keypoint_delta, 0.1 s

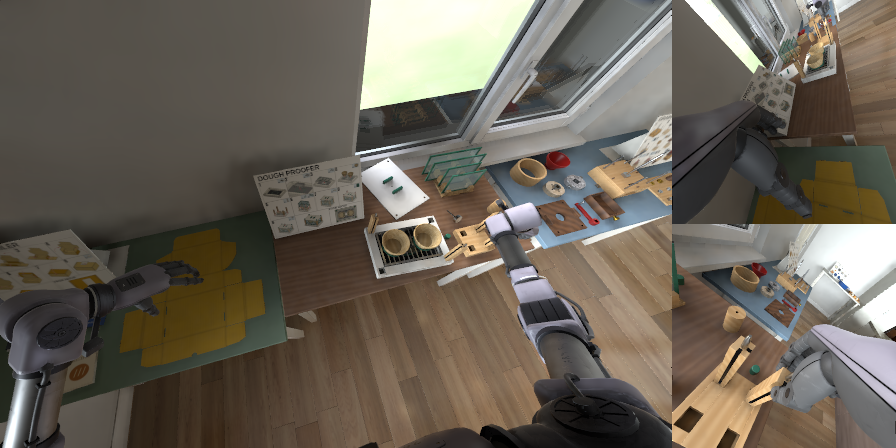R 651 778 363, 0 100 0, 96 0 28, 18, tips 15 30 124, 22 64 125, 5 62 125, -11 40 65, -27 38 58. L -405 588 99, 0 100 0, -68 0 -73, 96, tips 15 12 123, 26 -105 124, 5 -106 125, -16 -106 122, -40 -102 103. Base. Head -17 63. Camera 1802, 0 89 45, 100 0 0

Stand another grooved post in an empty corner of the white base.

R500500500515500504485500496t506544476i498478491m500478488r500500497l500500498 L500500500t500500500i500500500m500500500 E501500
